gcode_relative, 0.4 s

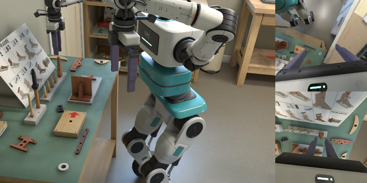R 481 -366 170, 0 0 -100, -51 -86 0, 35. L 408 345 379, 0 0 -100, 0 100 0, 128. Base. Camera 742 1130 864, -38 -76 -53, -91 42 6

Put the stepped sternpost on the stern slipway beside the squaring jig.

T1 G91 G1 X-0.5 Y-0.3 Z-32.9
